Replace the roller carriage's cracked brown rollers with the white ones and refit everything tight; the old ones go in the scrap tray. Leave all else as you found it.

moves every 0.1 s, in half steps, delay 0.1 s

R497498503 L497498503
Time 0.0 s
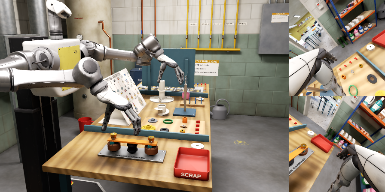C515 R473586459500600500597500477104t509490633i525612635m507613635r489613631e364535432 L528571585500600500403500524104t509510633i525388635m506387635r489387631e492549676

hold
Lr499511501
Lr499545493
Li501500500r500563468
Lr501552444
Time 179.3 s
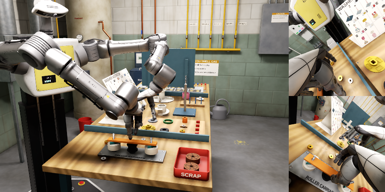C515 R480611504500600500524500597039t514523634i526578636m507578636r489543571e403518472 L493603539500600500597500476070t509507634i518389635m507452587r489456571e512522610

Li499499500
Rt500499500i500501500m500499499 Lm500500497
Rt499493501i498509502m499492496
Rt497482502i495521502m498476479
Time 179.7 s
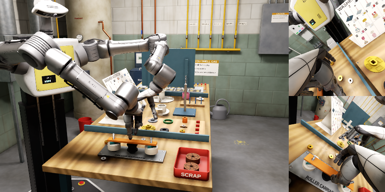C515 R480611504500600500524500597039t514523634i526578636m507578635r489543571e403518472 L493603539500600500597500476074t509510633i516387634m507453580r489456571e512522610

Rt496473500i495528499m499470458
Rt496475498i494523497m501480457
Rt498484497i495513497m501495470
Rm501500487
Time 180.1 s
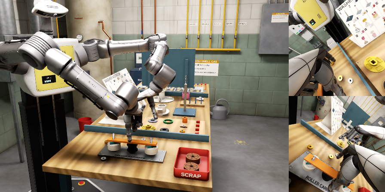C515 R480611504500600500524500597064t510497635i520607636m506547594r489543571e403518472 L493603539500600500597500476074t509511633i516388634m507453580r489456571e512522610

Rm500500494
Ri499500500
R494496500500502500500t500504501i499497501m500500499 L497502500t501495501i500503501
R490496498500508500500t501508501i499494501 L497508500t501491501i500506501
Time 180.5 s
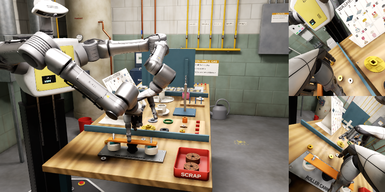C515 R480611504500600500524500597074t509490633i517612634m506547580r489543571e403518472 L493603539500600500597500476074t509511633i516388634m507453580r489456571e512522610

R483496494500518500500t502510501i500491501 L497520500t502489501i500509501
R478498491501530499500t502510500i500490500 L497534500t502490500i500510500
R473498490501536499500t501509500i500490500 L496550499t502490499i500510500
R472498488499538499500t502509497i500490497 L496562499t502490495i500510497e500536477
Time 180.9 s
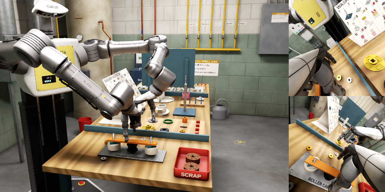C515 R477611503500600500536500593057t510501634i516602636m507547580r489543571e399516469 L493607539500600500597500476057t511498634i516398636m507453580r489456571e513525609

R473496490499538499500t502510494i500490494 L497564500t502490493i500510494
R472498491500538500500t502510491i500490491 L497556500t503491490i500510491
R472498491500536500500t502509491i500491491 L497544500t502491492i500509491
R473496490500536500500t502509494i501491494 L497528500t502490495i500509494
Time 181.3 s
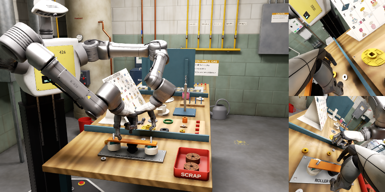C515 R472611501500600500561500580037t513514628i516587629m507547580r489543571e391510463 L492621538500600500597500476036t513485627i516413629m507453580r489456572e513532606

R472496491501538499500t501507498i500501500 L497514500t501496500i500499500
R472498491501538499500t499501502i500497499m500500499r500500499 Lt499501502i500502499m500500499r500500499
R471498490500538500500t499493503i500498499m500500499r500500501 Lt499506501i501503499m500499500r500500499
R472498488500536500500t499497499m500500501r500500501 Lt500501499i500503499m500500501r500501500
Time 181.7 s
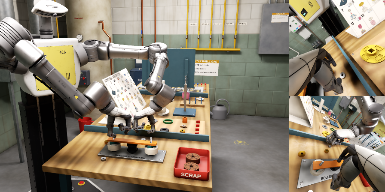C515 R467611499500600500580500560026t515522624i516582625m507547580r489544571e384506459 L492625538500600500597500476027t515478623i516418625m507453580r489456571e512535605

R473498490500536500500t500502497i500497500m500500501 L499498501t500498498i500504500m500500501r500500501
R473498490500538500500 Lt501496499i500503500
R472496491499538501500t501504499
R472498491497536500500i500499500 Lt501496500
